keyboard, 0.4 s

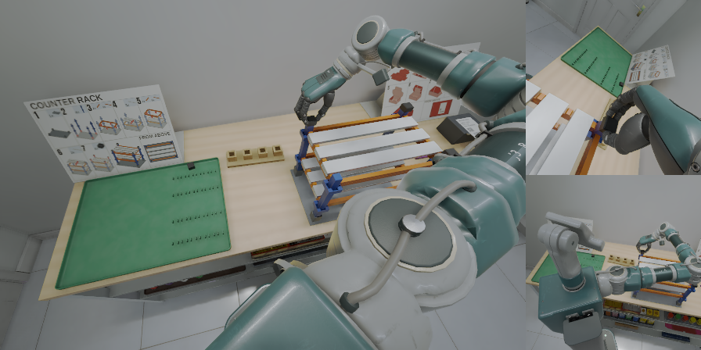R 141 415 467, -1 100 -1, -98 -1 -19, 21, tips 15 28 124, 23 64 125, 6 65 125, -10 42 56, -22 42 51. Base. Head -41 57. Camera 1567, 0 84 54, 100 0 0

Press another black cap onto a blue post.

> f8 x14
